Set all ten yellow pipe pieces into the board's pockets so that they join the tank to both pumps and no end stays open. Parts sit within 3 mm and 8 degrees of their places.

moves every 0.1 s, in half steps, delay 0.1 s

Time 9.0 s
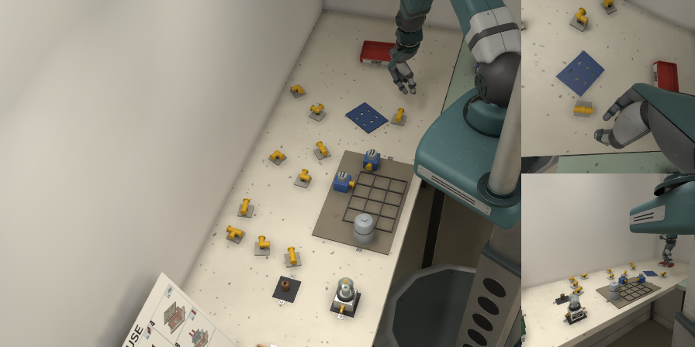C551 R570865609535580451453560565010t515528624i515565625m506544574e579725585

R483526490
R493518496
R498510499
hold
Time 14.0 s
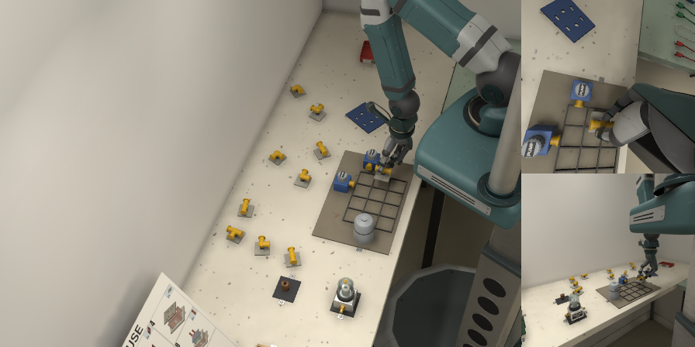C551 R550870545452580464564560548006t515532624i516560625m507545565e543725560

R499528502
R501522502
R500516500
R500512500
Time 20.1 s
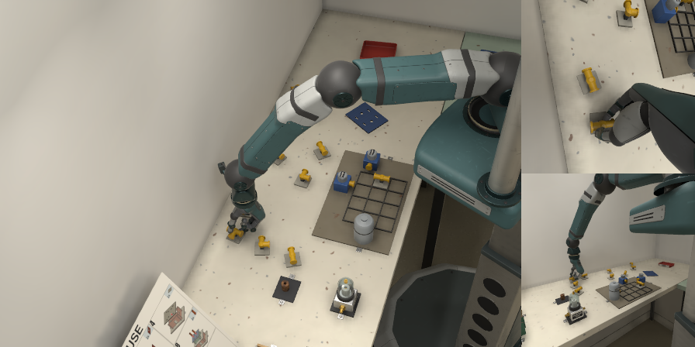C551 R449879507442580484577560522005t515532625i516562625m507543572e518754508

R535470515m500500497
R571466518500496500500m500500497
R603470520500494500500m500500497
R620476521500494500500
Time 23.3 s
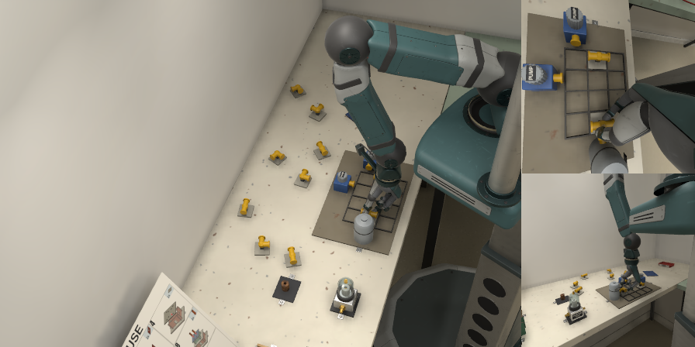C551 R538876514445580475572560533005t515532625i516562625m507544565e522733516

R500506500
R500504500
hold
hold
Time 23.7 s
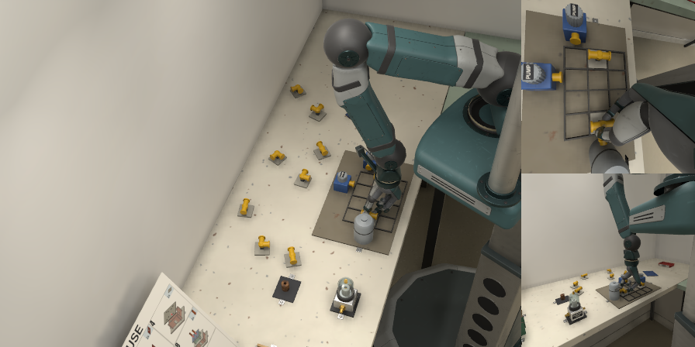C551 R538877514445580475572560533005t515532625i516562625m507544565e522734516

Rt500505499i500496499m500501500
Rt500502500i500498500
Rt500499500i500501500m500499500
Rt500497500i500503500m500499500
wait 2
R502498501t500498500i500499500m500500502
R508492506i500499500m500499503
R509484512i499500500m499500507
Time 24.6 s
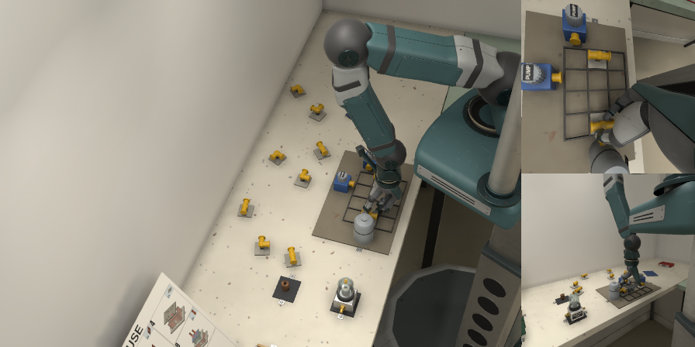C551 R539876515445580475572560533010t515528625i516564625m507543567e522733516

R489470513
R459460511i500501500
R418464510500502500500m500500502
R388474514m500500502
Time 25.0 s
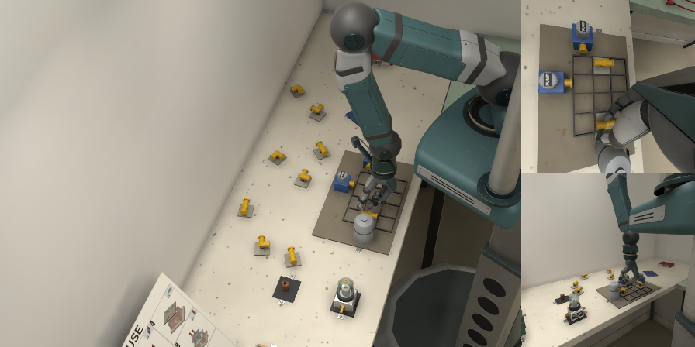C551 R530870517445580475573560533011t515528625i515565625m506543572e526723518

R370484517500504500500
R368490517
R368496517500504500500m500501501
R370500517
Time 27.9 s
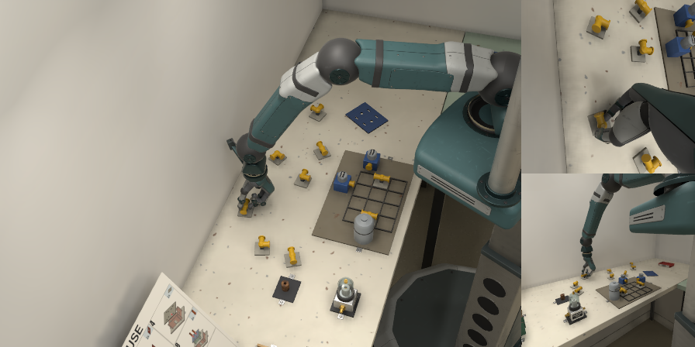C551 R455879527444580479575560528006t515532625i515562626m506544574e518750521

Rt501505498i501495498m500500499
Rt501507498i501493498m500500497
R502496499
R510480499m500500497
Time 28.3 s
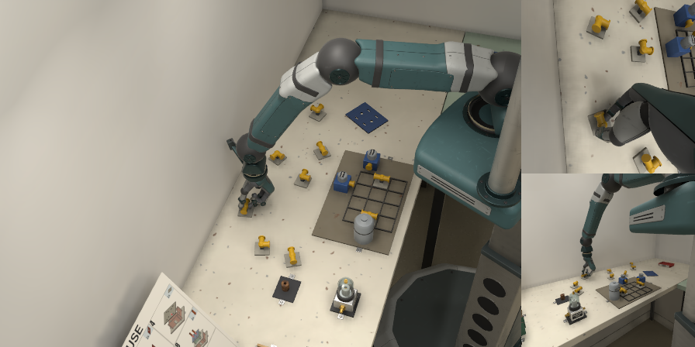C551 R455879527444580479575560528004t515533624i516561625m506544572e518749521

R527464501500502500500m500500497
R565458501500504500500m500500497
R601464499500506500500
R622472498500508500500m500500497
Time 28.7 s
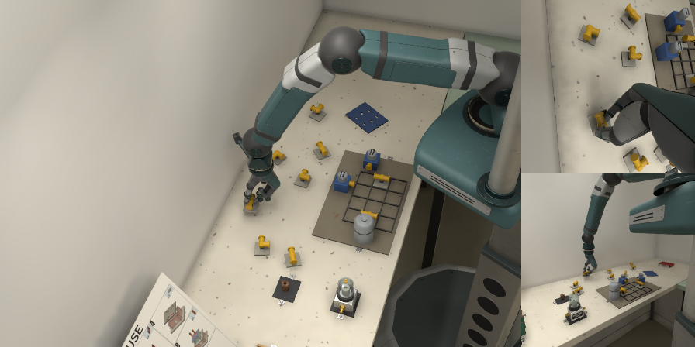C551 R468871527443580480575561526004t515533625i516561625m506544569e522735521

R628480498499508498500
R629484500499508498500
R631486500499508498500m500500497
R631488500499508498500
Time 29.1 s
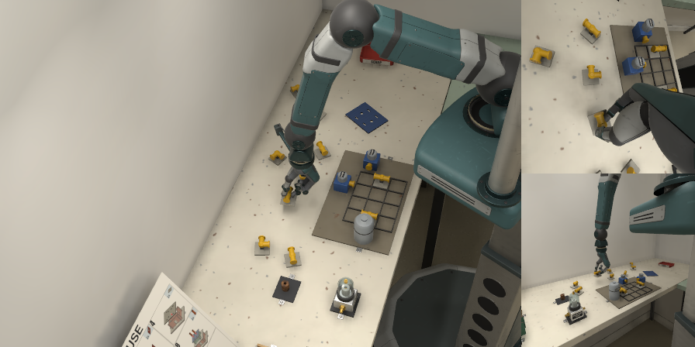C551 R492867527442580484576561522004t515533625i516561625m506544566e527722523

R630492498499508498500
R624494499500508500500
R614496500500506500500
R591500498499504498500
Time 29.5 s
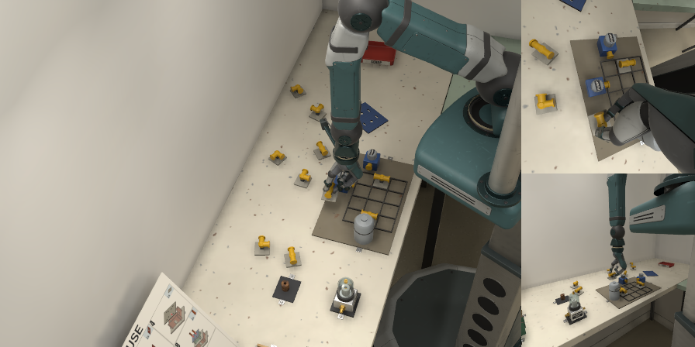C551 R519865527441579487577561517004t515533625i516561625m507544564e530718526

R562504498499504498500
R537508498
R521508501
R509506502
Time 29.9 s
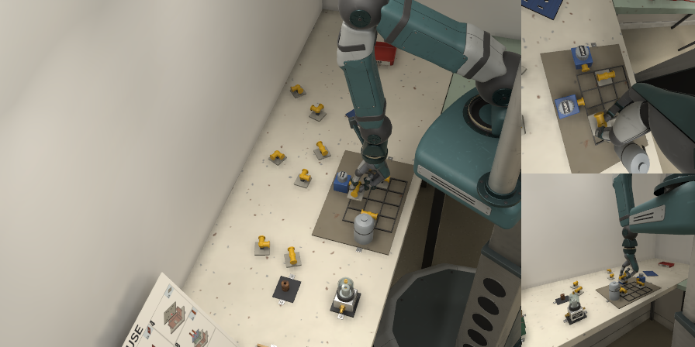C551 R531866527441580488578560516004t515533625i516561625m507544564e530720528

hold
hold
hold
R498508501500504500500
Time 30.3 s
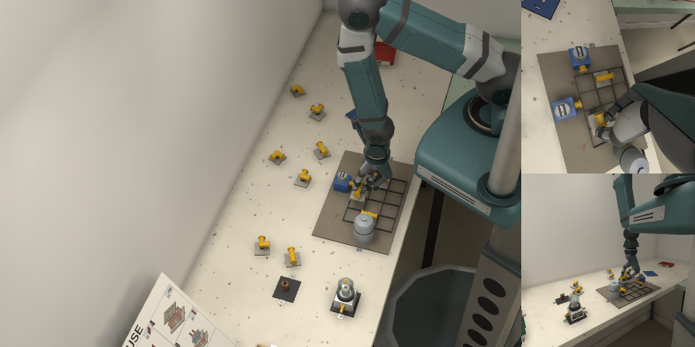C551 R532867527441580488578560515004t515533625i516561625m507544564e529720528

R499520502
R499528502500504500500
R499528502
R501524502
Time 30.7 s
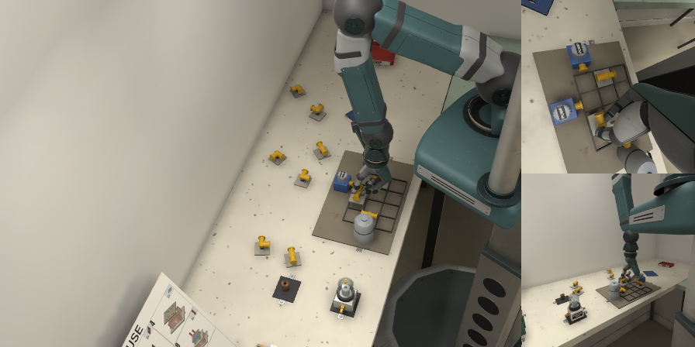C551 R532872528441580490579560513004t515533625i516561625m507544564e527726529

R500520500
R502514499
R500510500
R500508500
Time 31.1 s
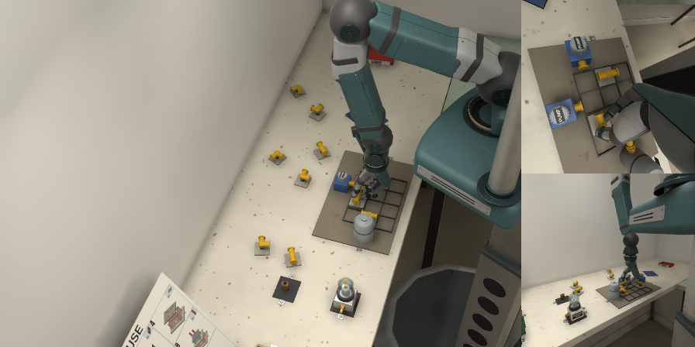C551 R532875528441580490579560513004t515533625i516561625m507544564e525729529

R500508500
R500508500
R500506500
R502504499
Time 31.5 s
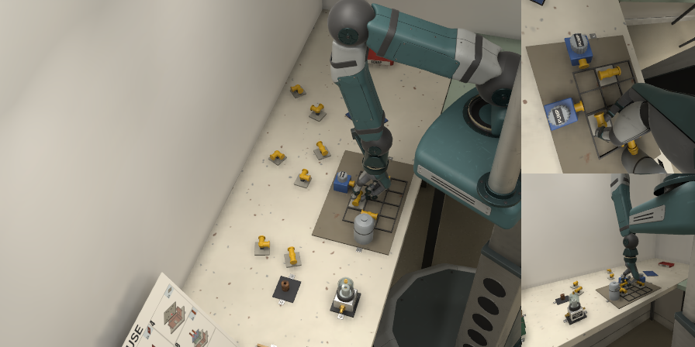C551 R531877528441580490579560513004t515533625i516561625m507544564e525731529

hold
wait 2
Rt500503499i500497499
Rt500499500i500499500
Rt500498500i500502500
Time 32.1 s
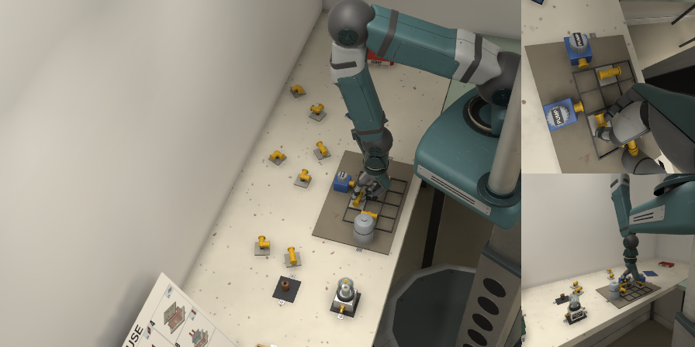C551 R532877528441580490579560513006t515531625i515562625m507544564e524732529

Rt500496500i500504500
Rt500497500
Ri500502500m500500502
Rm500501504
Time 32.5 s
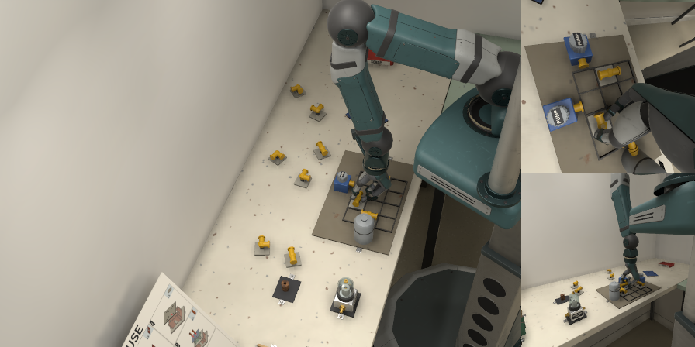C551 R532877528441580490579560513011t515528625i515565625m507544564e524732529

Rm500500504
R502496501m500497505
R511488501m500498504
R510472508500502500500m500499504
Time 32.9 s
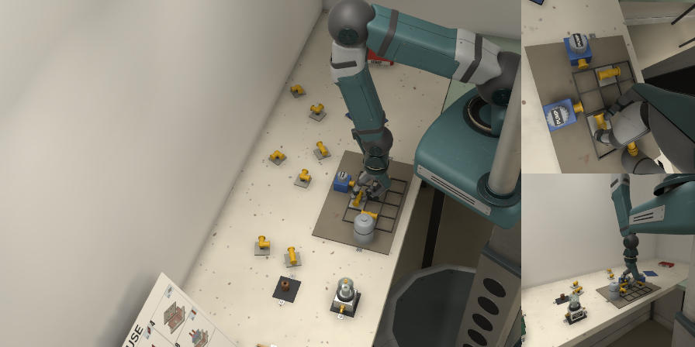C551 R533876528441580490579560513010t515528625i516565625m507542570e525731529

R501452518500504500500
R489442542500506500500
R475442575500510500500m500501501
R468456602500516500500m500501501
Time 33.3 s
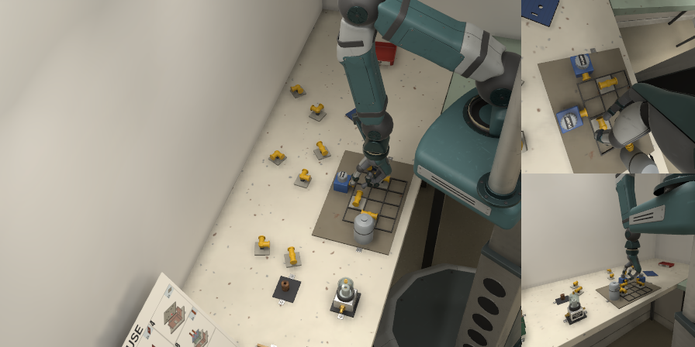C551 R531865537440580493579560510010t515528625i516565625m507542573e533718537

R463472616500518500500
R462486618500518500500m499501501
R462496618500518500500
R462502618500518500500
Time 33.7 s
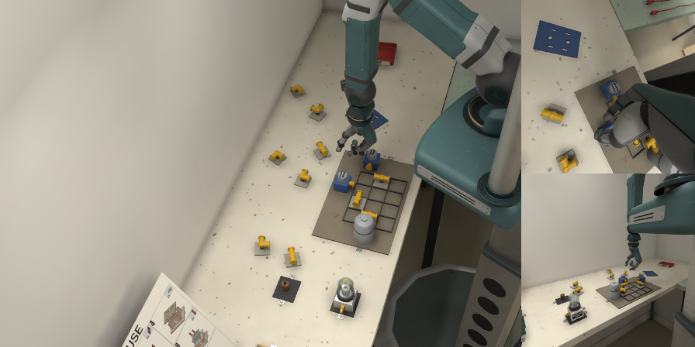C551 R523861562440580501580560499011t515528625i516565625m506543574e543715551

R460506619501518502500
R460508619501518502500
R462510618500518500500
R462512618500518500500
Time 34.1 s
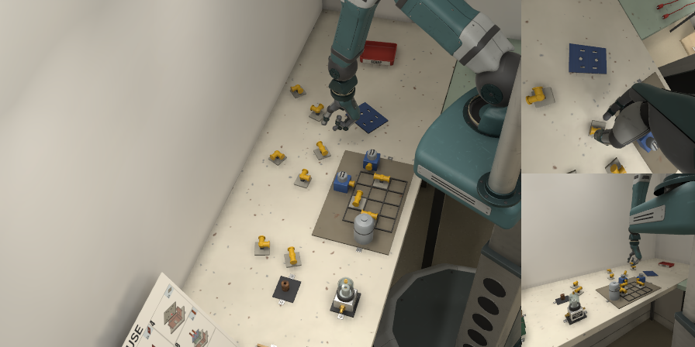C551 R514863588441580508579560488011t515528625i516565625m506543574e546722562

R460512619501518502500
R460510619502518501500
R461510616502518501500
R461510616501518502500
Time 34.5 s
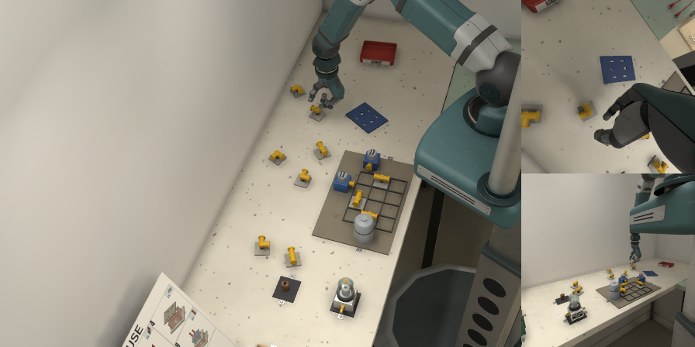C551 R506865614442580516577560478011t515528625i516565625m506543574e548734571

R460510612500518500500
R466510596501514502500
R473510569502510501500
R481508545502506501500
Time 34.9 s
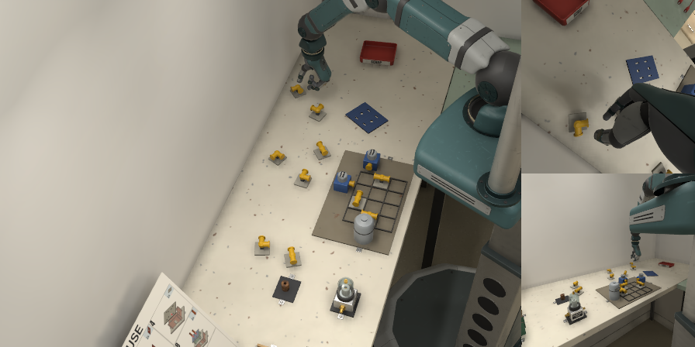C551 R499868635445580522575559470011t515528625i516565625m506543574e548751576

R486508526
R491506513
hold
hold
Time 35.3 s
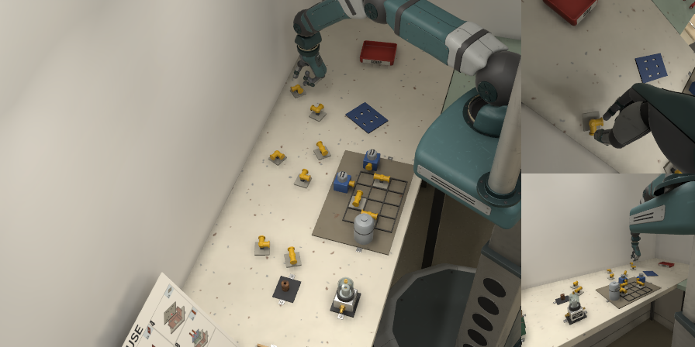C551 R497869638445580523574560469011t515528625i516565625m506543574e548757577

R500500500
hold
R502510506500498500500
R504524514500492500500
R502536516500492500500
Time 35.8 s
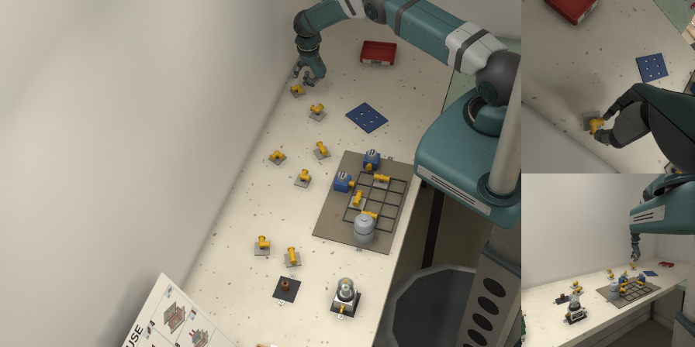C551 R497870639444580522574560471011t515528625i516565625m506543574e549760577

R495540512500496500500
R491532505
R488520501
R492510500
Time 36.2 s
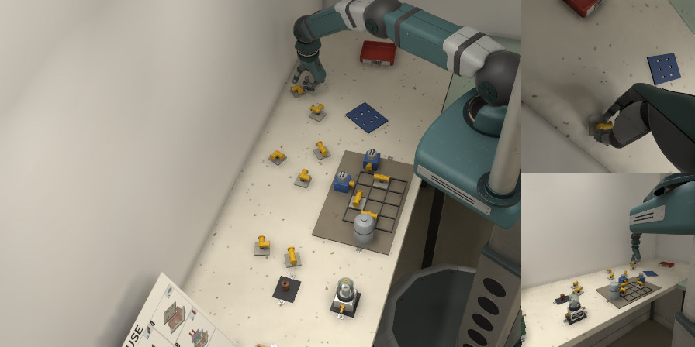C551 R496878641444580520575560473011t515528625i516565625m506544574e549771577

R496504501
hold
hold
Rt500506500i500495500
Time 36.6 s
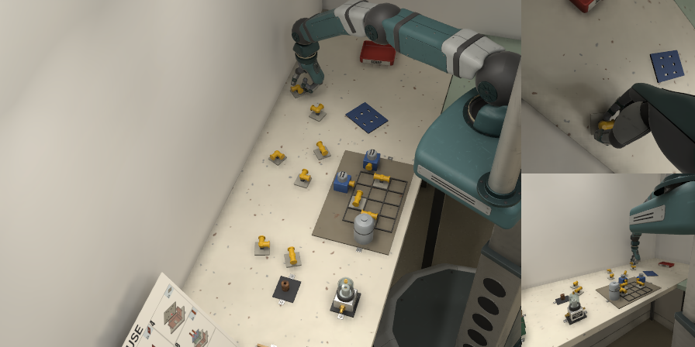C551 R495879641444580520575560473011t515528625i516565625m506544574e549772577

hold
Rt500506500i500495500
Rt500502499i500498499
Rt501506498i501495498m500500499
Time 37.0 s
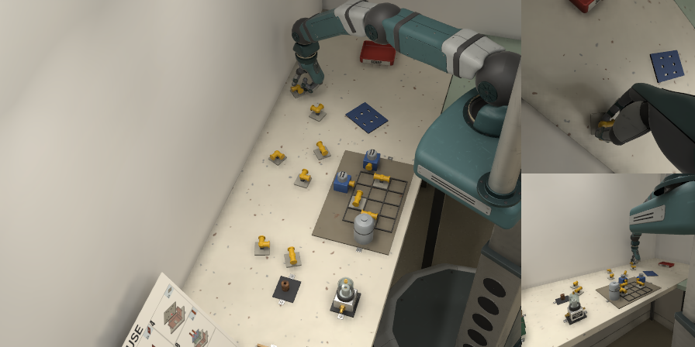C551 R495879641444580520575560473005t515532625i516562626m506544574e549772577

Rt501507498i501493498m501500497
R499498498500498500500
R501484489500492500500m500500497
R501468475500486500500m500500497
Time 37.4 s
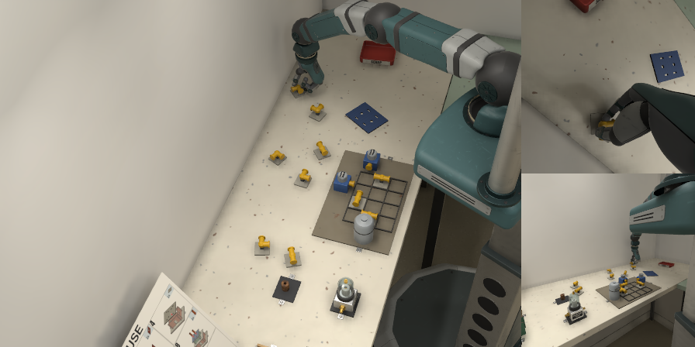C551 R495878640443580519576560475004t515533625i516561625m507544571e549769577

R508460452500472500500m500500497
R513460432500458500500
R517466425500450500500m500500497
R518472422500446500500
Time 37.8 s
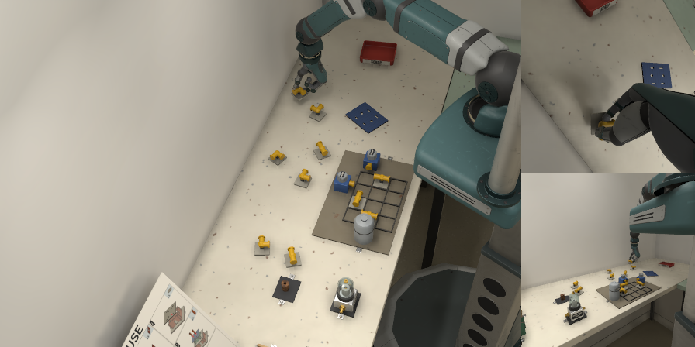C551 R497869627439580503579561497004t515533625i516561625m507544568e547748575

R518478421499446498500
R517478419499448498500m500501498
R517480417499448498500
R517482417499450498500
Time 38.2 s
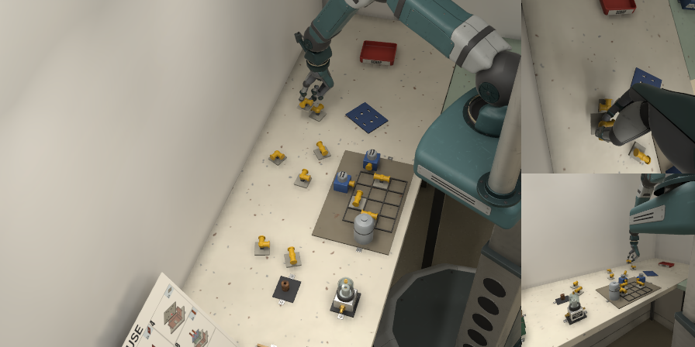C551 R501865609443580480575560528005t515533625i516561625m507545565e547734570

R516484415499450498500
R514484413499450498500
R514484413499450498500
R514484413500450500500
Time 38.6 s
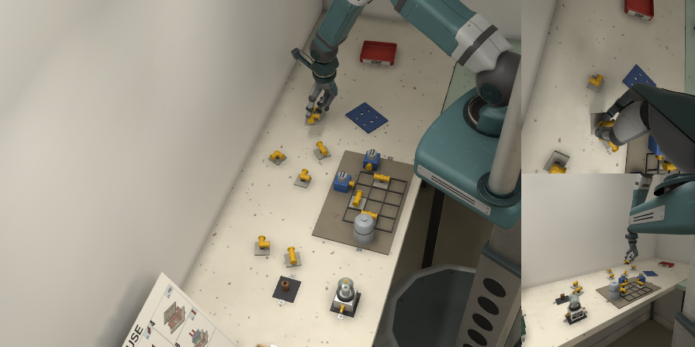C551 R505861587457580458557560556005t515533625i516561625m507545565e545725563

R515484411500450500500
R515486411499450498500
R515490411499450498500
R515492409500450500500
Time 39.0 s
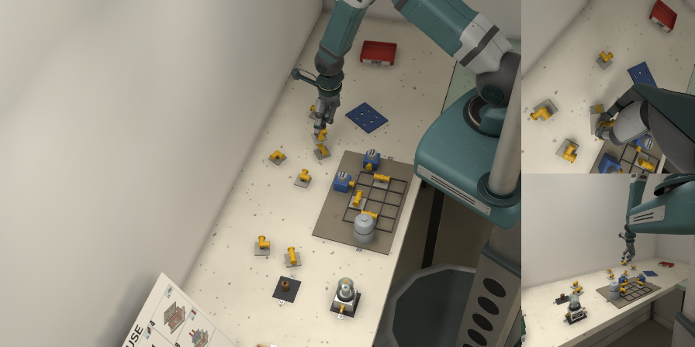C551 R509858569473580446536560571005t515533625i516561625m507545565e543718555

R517494408500450500500
R517498410499452498500
R519504410499452498500
R521510409500452500500
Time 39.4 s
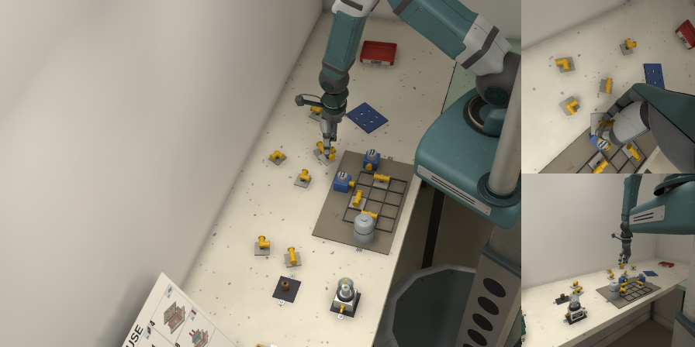C551 R513858549494580440508560579005t515533625i516561625m507545565e540714545

R525516408500452500500
R527522410500454500500
R530526413500456500500
R532526419500460500500
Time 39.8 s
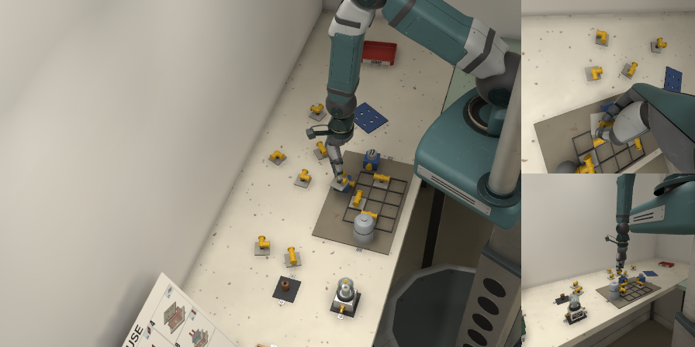C551 R520863530515580442480560577005t515533625i516561625m507545565e534716534

R529522438500470500500
R523516456500482500500
R518510474500490500500
R513506486
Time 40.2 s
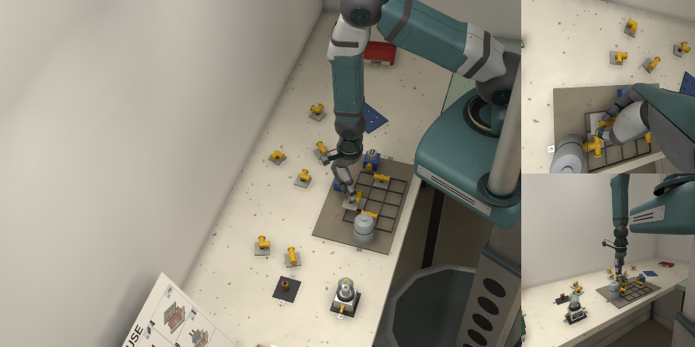C551 R525866519524580445468560573005t515533625i516561625m507545565e530719528

R507504496
R502502499
hold
hold
R496508499
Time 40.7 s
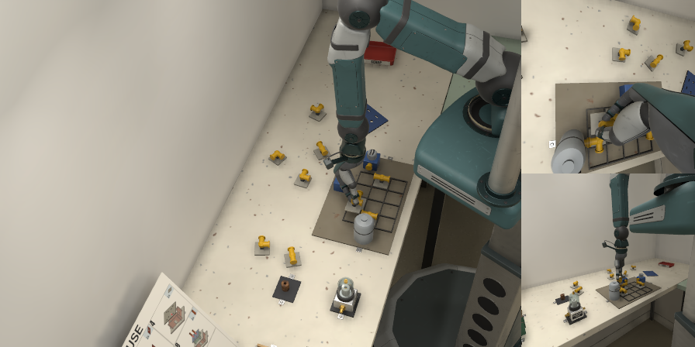C551 R526867519524580445467560573005t515533625i516561625m507545565e530720527

R493518498
R493526498
R496530499
R502526501500498500500
